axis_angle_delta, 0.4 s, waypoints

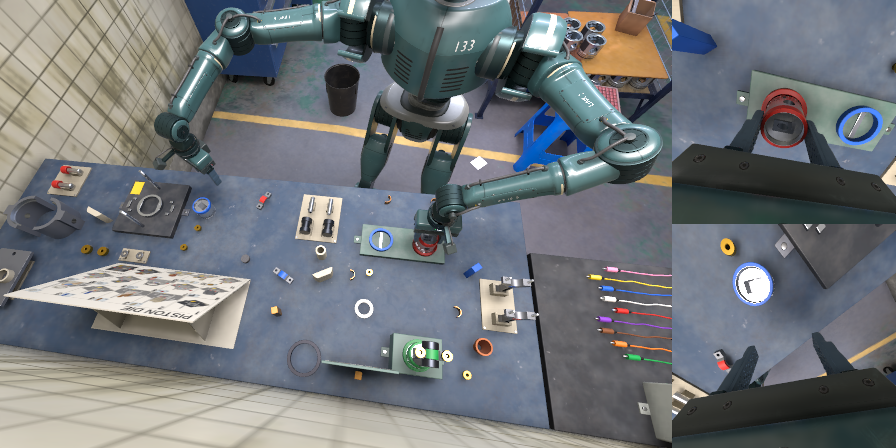R 489 -543 922, -1 -1 -100, -25 -97 1, 76. L 431 150 886, 3 1 -100, 25 -97 0, 56. Base. Camera 814 56 1697, -37 -19 -91, -38 92 -4

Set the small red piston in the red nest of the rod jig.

right position: 0.0 0.0 0.0
left position: 0.2 0.1 -0.8; rotation: -0.11 0.99 0.00 2.3; gripper: 4.8
base: 0.0 0.0 0.0
